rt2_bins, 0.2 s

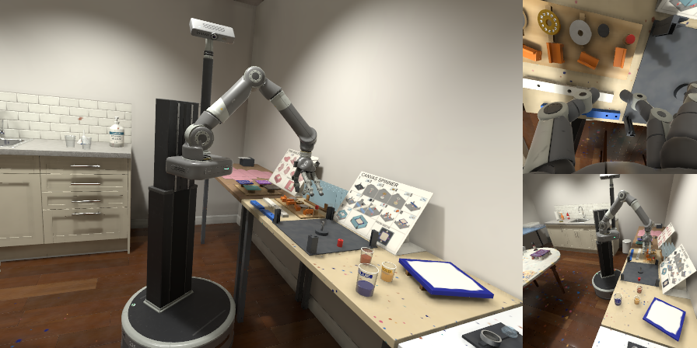R 454 370 144, 0 -1 -100, 89 -46 0, 35, tips 0 -30 175, 30 125 157, 0 28 178, -30 125 157. Base. Camera 1062 -1026 516, -51 83 -20, 84 54 10

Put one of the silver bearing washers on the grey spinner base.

0 124 171 121 128 128 162 196 128 128 128 128 128 128 128 128 128 128 128 128 128 128 128
